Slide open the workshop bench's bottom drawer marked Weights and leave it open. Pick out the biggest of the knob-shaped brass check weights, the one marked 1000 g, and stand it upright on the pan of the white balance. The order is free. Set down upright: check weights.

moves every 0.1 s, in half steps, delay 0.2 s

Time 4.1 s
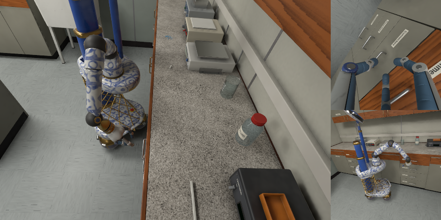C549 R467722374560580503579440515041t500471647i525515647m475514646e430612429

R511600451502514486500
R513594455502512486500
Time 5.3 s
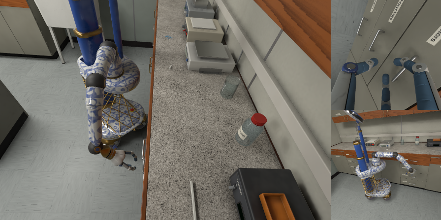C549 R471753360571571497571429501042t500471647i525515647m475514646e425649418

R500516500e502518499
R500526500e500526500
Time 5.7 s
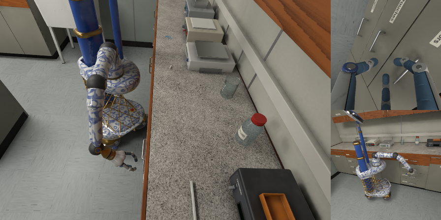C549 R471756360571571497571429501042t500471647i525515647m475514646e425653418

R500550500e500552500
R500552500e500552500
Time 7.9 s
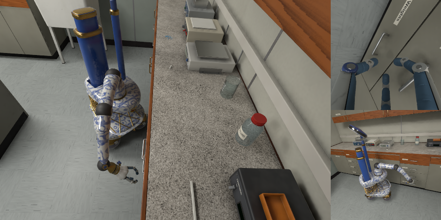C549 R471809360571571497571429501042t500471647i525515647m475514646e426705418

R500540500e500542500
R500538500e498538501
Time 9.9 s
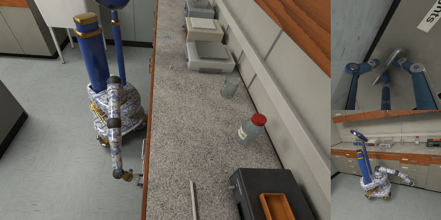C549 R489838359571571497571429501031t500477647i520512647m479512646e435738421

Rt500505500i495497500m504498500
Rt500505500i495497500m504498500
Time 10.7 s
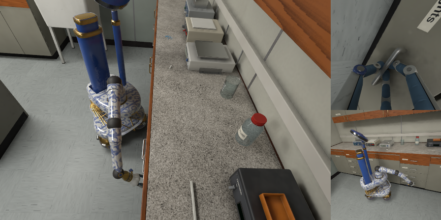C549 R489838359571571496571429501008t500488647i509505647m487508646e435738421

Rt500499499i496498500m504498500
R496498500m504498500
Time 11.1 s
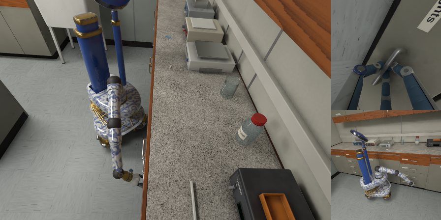C549 R488838359571571496571429501003t500488647i505503647m491505647e435738420

R428500500496504502500t500506498i491493495m508495495
R402500500497504503500t500516491i478482482m522484482
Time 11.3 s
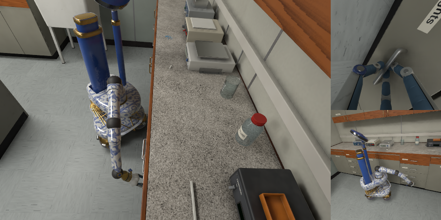C549 R486838359571571496571429501007t500488646i506508649m491508649e433736420

R387500498495504504500t500525484i467475468m533477469
R388500500495504504500t500525483i466476465m534478467
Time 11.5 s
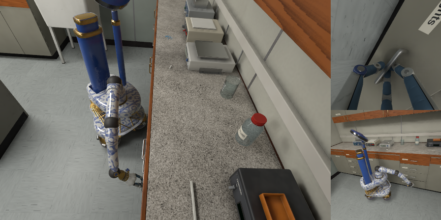C549 R477838359570571494571430501002t500491645i504506648m492507648e428734419

R394498499i467479467m533480469e452486502
R397498500497502503500
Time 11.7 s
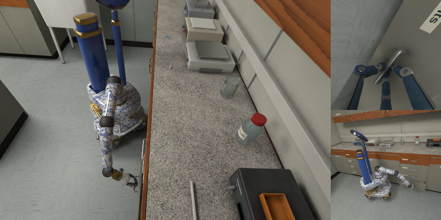C549 R465838359569572491572431501000t500492645i503503646m493504646e422731419

R397498500495504504500
R394498499495504504500
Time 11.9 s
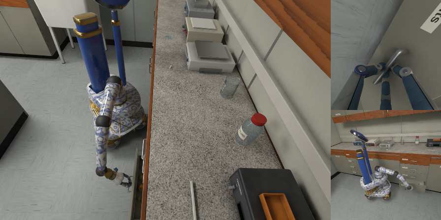C549 R455838359568572490573431501000t500492645i503503646m493503646e417731419

R394498499495504504500
R393498500495504504500
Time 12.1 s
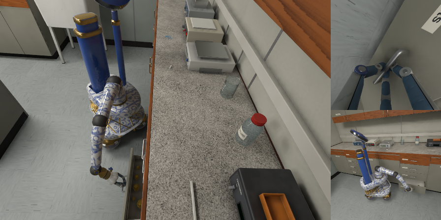C549 R445838359567573488574432501000t500492645i503503646m493503646e412730419

R393498500495504504500
R393498500497504503500
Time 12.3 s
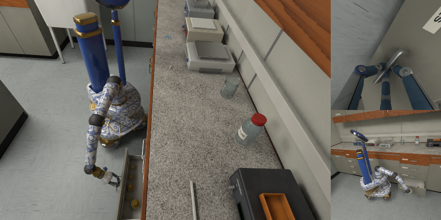C549 R435838359566573486574433501000t500492645i503503646m493504646e406730420

R394496499497504503500
R395496501495504502500
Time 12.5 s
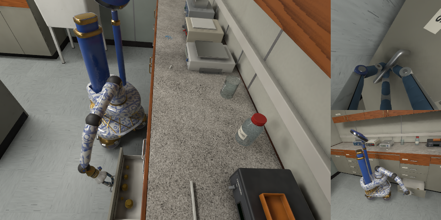C549 R424838359565574484575434501000t500492645i503502646m494504646e401731421

R400496501495504502500
R410496501497504503500i468481469m532482471
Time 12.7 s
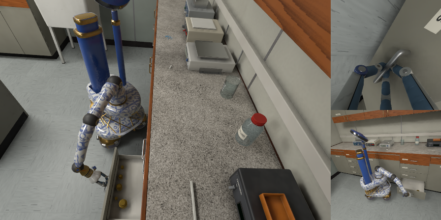C549 R414838359565574482575434501000t500492645i503502646m494504646e396733423

R432496500497504503500t500515490i478487480m523487481
R453496499t500497498i500500495m502499495
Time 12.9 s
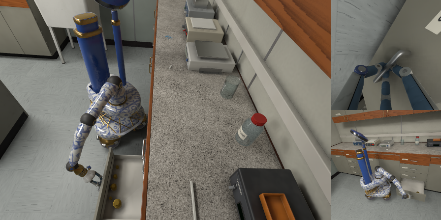C549 R403838359564575480576435501000t500492645i503502646m493504646e392736425

R474496501t500484501i517510500m486508500
Rt500482502i519511501m484509501
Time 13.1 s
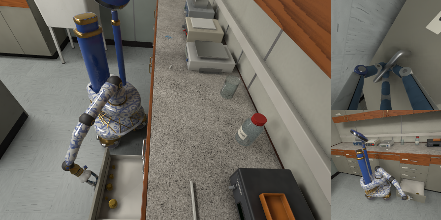C549 R400838359563575480576436501000t500490645i504502646m493504646e390738426

Rm484509502
Rt500494501m490505501
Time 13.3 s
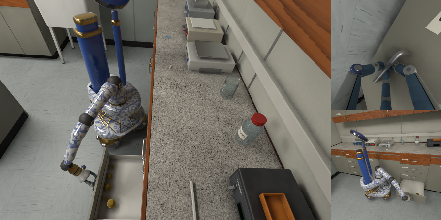C549 R399838359563575479577436501021t500479646i514508645m485509646e389738427

R500498500t500499500m497502500
R488486503t500501500
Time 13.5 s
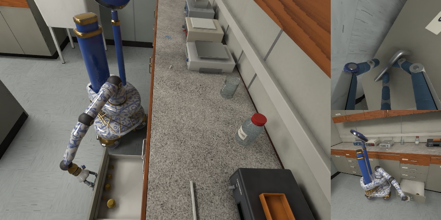C549 R398838359563575479577436501036t500473646i522513647m477513646e389738427

R479466507501500502500t500497500i503502500m498501500
R476438515503502507500t500496500i504502500e504408489
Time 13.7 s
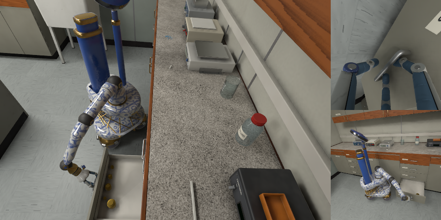C549 R397837359563575479577436501038t500473646i523513647m476514646e388737427

R482414519507506515500
R490400522511508519500
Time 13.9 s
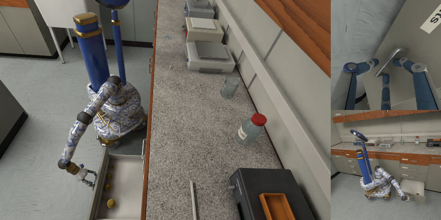C549 R395831361561576479578437500041t500471646i524514647m475514646e388728426

R499396522512510523500
R513398525514510527500
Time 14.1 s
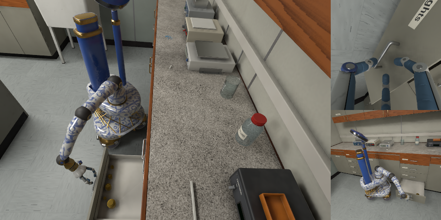C549 R393821363555581480582443495044t500469646i526515647m474515647e391712424

R526402528515510528500t500497500i503501500m497502500
R546414534518510529500t500492500i507504500m492505500e607390518
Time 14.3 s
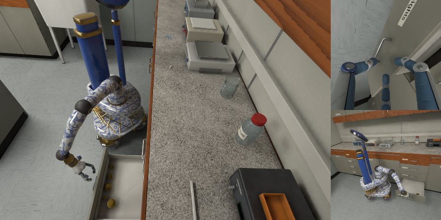C549 R394810366546587481587451490045t500469646i526515647m474515647e397698425

R565432539518510529500t500487500i512507500m488507500e620410523
R583452539515512528500t500487500i512507500m488507500
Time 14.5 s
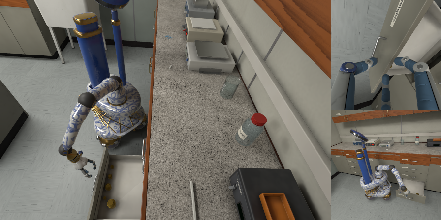C549 R398801369536592485591461484051t500466646i529516647m472517647e407686427

R592468540514510527500
R598478542516510526500
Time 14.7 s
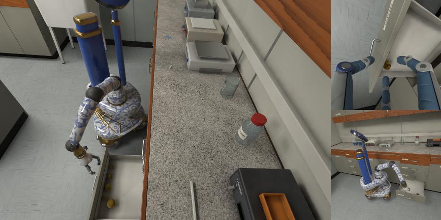C549 R406796374526596488593472478068t500457646i536521647m464521647e420677430

R598482542516510526500
R589486537512508523500
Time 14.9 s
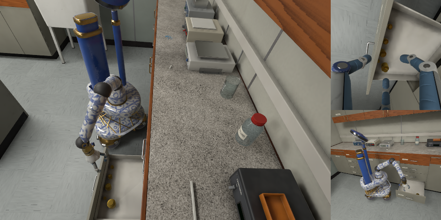C549 R415793378517598492595482474076t500454646i540523647m460523647e432673434

R577488531511506519500e598498533
R556492523508506514500
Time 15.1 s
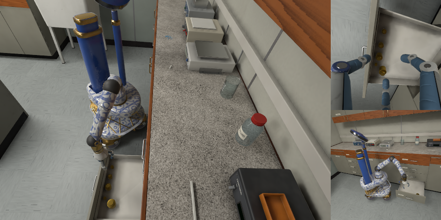C549 R426791383506600497595493469077t500453646i540523647m460523647e443671438

R537496514505504511500
R518498507
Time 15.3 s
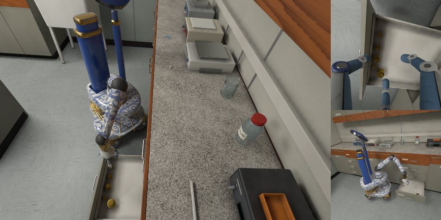C549 R431791385502600499595497468077t500453646i541523647m460523647e451671441

hold
hold
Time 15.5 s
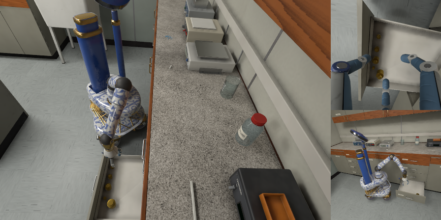C549 R433791386500600499594500467077t500453646i541523647m460523647e454671442

hold
R501504488498506501500t500501500i499500500
R502508475494512501500
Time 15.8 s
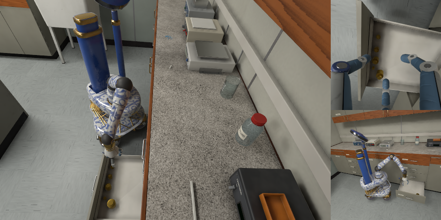C549 R433791386500600500594500467077t500453646i541523647m460523647e454671442

R506514460487518501500
R508520448482524504500
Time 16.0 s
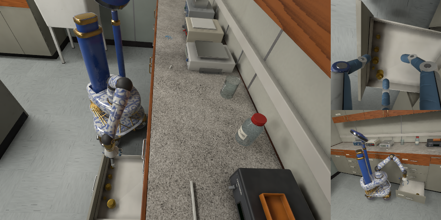C549 R433791384499600499593500464077t500454646i540523647m460523647e454673441

R509522441480528505500
R508522439480530505500
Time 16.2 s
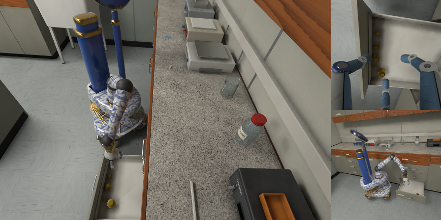C549 R433793379498600494591499458076t500454646i540523647m460523647e456676440

R508522439480530505500
R508522439480530505500
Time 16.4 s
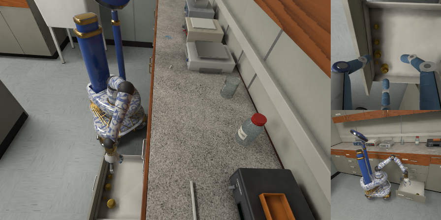C549 R434795373495599487586497448076t500454646i540523647m460523647e458680438

R508522439480530505500
R508522439480530505500
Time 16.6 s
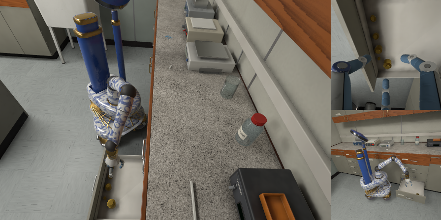C549 R435798366492598481579495439076t500454646i540523647m460523647e461685437

R510522439477530503500
R510522439477530503500
